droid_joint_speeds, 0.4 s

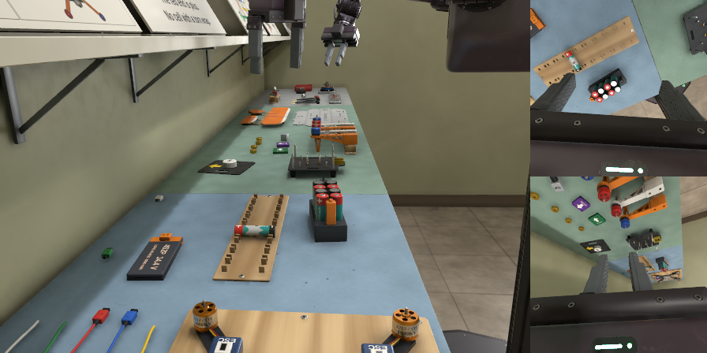R joints 95 68 -86 88 -79 37 31, 511 -272 255, 5 64 -77, -100 5 -1, 26. L joints 0 123 8 119 -74 31 116, 394 377 287, 7 -3 -100, -19 -98 1, 110. Torso joints 779. Base. Camera 17 1156 333, 45 -85 -29, -89 -46 -4

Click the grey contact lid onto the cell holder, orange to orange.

[0.00, 0.00, 0.00, 0.00, 0.00, 0.00, 0.00, 0.76, 0.01, -0.23, 0.12, 0.03, 0.00, -0.19, -0.45, 0.00, 0.000, 0.000, 0.000, 0.000]
